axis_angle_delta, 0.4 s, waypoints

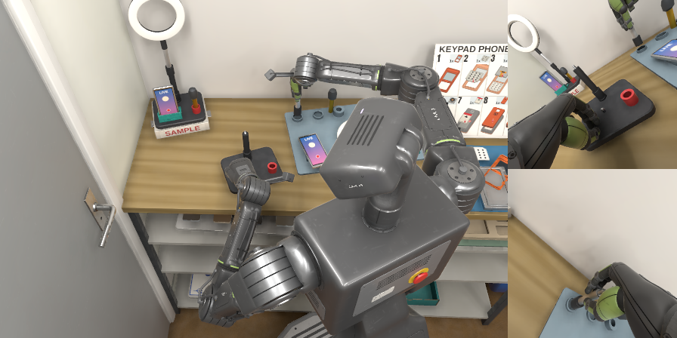R 648 -193 111, 0 -1 -100, 91 -41 1, 7, tips 16 36 123, 24 56 124, 6 60 125, -10 41 57, -22 40 52. L 482 79 32, 29 -4 -95, -95 13 -30, 2, tips 15 -40 123, 24 -56 125, 6 -56 125, -10 -40 66, -22 -39 60. Base. Camera -313 385 1148, 57 -24 -78, -45 -89 -5

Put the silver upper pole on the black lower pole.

right position: 0.0 2.2 3.0; rotation: -0.04 0.45 0.89 7.6; gripper: 0.0; thumb: -0.1 1.0 -0.3; index: -0.1 -0.2 -0.1; middle: 0.1 -0.7 -0.3; ring: 0.0 0.1 -0.1; little: 0.0 0.1 -0.1
left position: 0.0 0.0 -1.6; rotation: 0.12 0.99 0.10 1.2; gripper: 2.3; thumb: 0.1 2.0 0.4; index: 0.0 0.0 0.0; middle: 0.0 0.0 0.0; ring: 0.0 0.0 0.0; little: 0.0 0.0 0.0
base: 0.0 0.0 0.0
